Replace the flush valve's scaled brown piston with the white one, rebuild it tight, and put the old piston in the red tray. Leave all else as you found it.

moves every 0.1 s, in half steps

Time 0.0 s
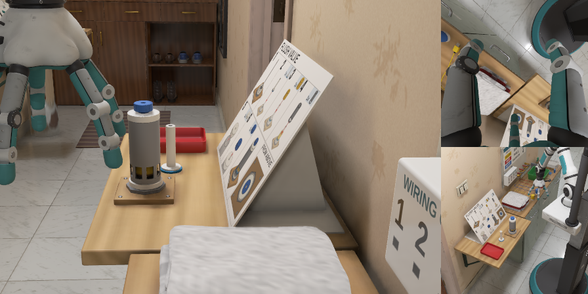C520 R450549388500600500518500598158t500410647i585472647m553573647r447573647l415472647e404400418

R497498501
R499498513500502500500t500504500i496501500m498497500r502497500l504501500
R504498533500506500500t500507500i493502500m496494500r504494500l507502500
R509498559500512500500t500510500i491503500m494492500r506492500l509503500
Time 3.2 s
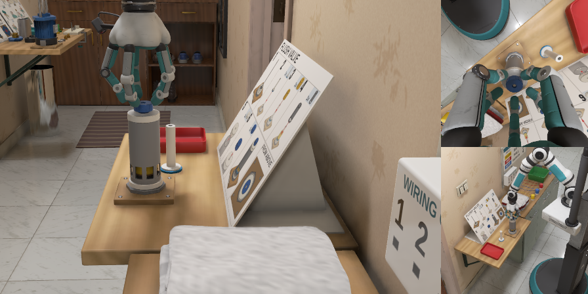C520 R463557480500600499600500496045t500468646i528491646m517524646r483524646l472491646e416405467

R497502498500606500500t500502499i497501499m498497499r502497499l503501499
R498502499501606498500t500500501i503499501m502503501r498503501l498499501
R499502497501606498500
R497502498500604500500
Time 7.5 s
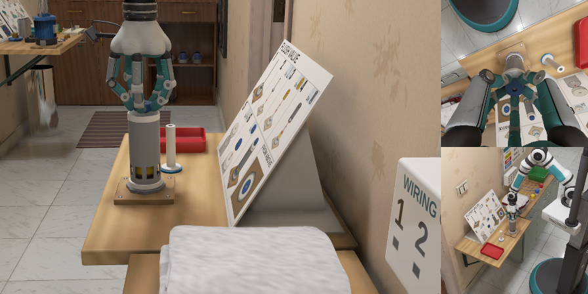C520 R464561480500600500596500529027t500479645i521494646m512518645r488518645l480493645e418407467

R497496498500396500500
R497496498500394500500
R497496498500394500500
R497496498500396500500
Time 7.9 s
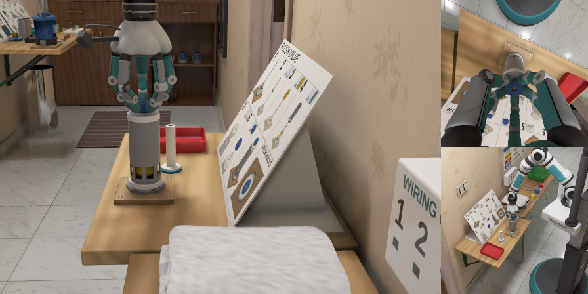C520 R464561480500600500538500593027t500479645i521494645m512517645r488518645l480493645e418407467

R497496498500396500500
R497496498500396500500
R497496498500396500500
R497496498500394500500
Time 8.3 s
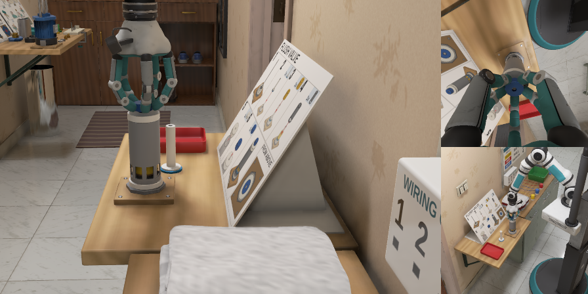C520 R464560480500600500461500592027t500478645i521494645m512517645r487518645l480493645e418407467

R497496498500394500500i473504483m486479485r514478484l525511483
R497496498500396500500
R497496498500396500500
R497496498500396500500
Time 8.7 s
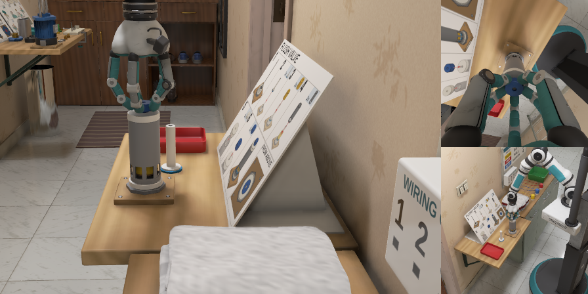C520 R464560480500600500407500536027t500478645i521494645m512517645r487517645l480493645e418407467

R497496498500396500500
R497496498500422500500
R497496498500464500500
hold
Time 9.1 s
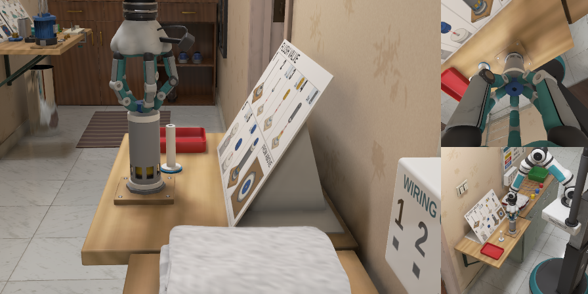C520 R464560480500600500400500491027t500478646i521494646m512517645r487517645l480493645e418407467

hold
R497496498501504498500t500513493i480504489m490485490r510484490l518508489
R497496498501508498500t500504498i494501497m497495497r503495497l506502497
R498496499500512500500t500499500i501500500m500501500r500501500l499500500
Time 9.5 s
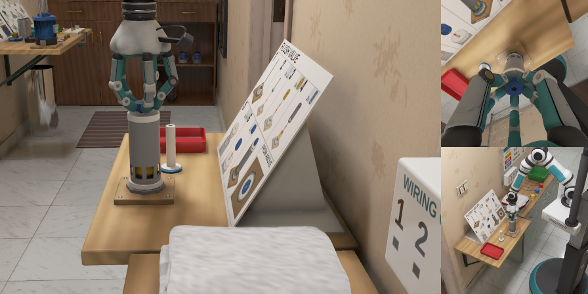C520 R463560480500600500400500494028t500477646i521493646m513517645r487518645l479493646e418407467

R499496497500520500500m500501500
R499496497500552500500r499500500
R498496499500586500500t500500499i500500499m500501500r499500500l500500499
R498498499500602500500t500497499i503499499m501502499r498502499l498499499
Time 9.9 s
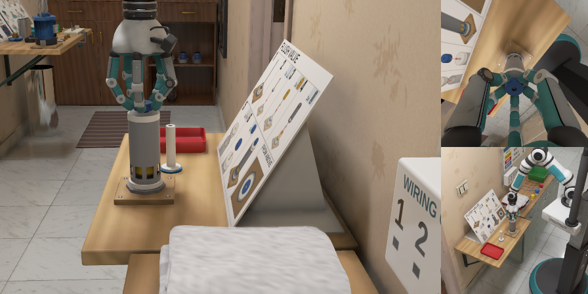C520 R464560480500600500405500532032t500476646i523493646m514519646r486520646l477493646e418407467

R498498499500606500500m501503499l498498499
R497498498500606500500t500498500l498498500
R497498498500604500500t500499501i502499501m501502501r499501501l498499501
R498498499500604500500t500499501i502499501m502502501r499501501l498500501
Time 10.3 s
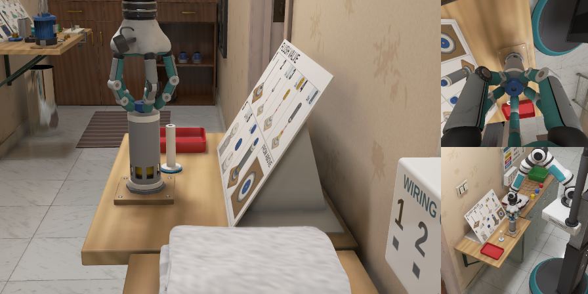C520 R463560479500600500465500594038t500473646i526492645m515522645r484522646l475491646e418407467

R498498499500604500500t500499501m502502501r499501501l498500501
R498498499500604500500t500499501r499501501
R498498499500606500500i501500501m501501501
R498498499500606500500t500499500
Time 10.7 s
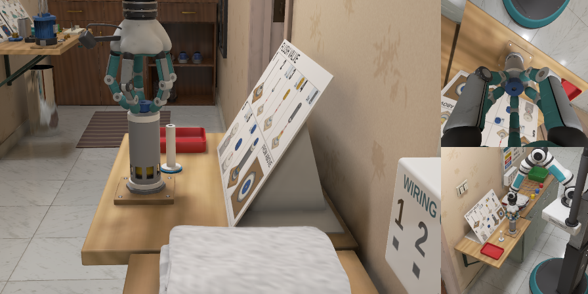C520 R464560480500600500543500590041t500472647i527491646m517523646r483523647l473491646e418407467

R498498499500604500500l499500500
R497498498500604500500r500501500
R498498496500604500500
R499498497501604498500
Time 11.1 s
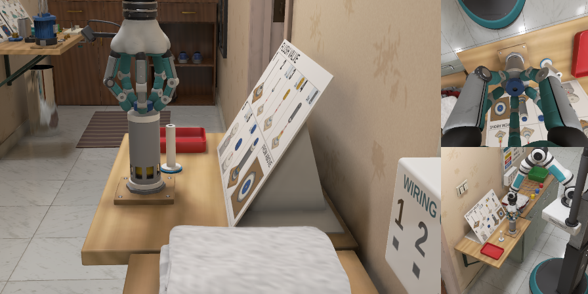C520 R463560479499600500591501542042t500471647i527491647m517523647r483523647l473491646e418407467

R498498499501604498500
R497498498500606500500
R498498499500606500500
R498498499500604500500
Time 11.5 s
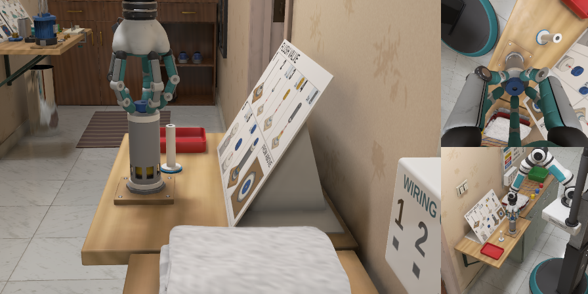C520 R464560479500600500593500464042t500471647i527491647m517523647r483524647l472491646e418407467

R498498499500604500500
R497498498500604500500
R497498498500604500500
R498498499500604500500
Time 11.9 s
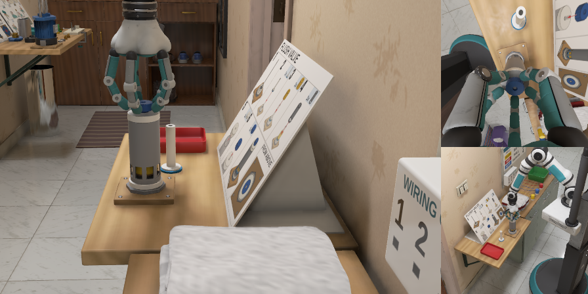C520 R463560479500600500531500405042t500471647i527491647m517523647r483524647l472491646e418407467

R498498499500604500500
R498498499500606500500
R497498498501606498500
R497498498501604498500
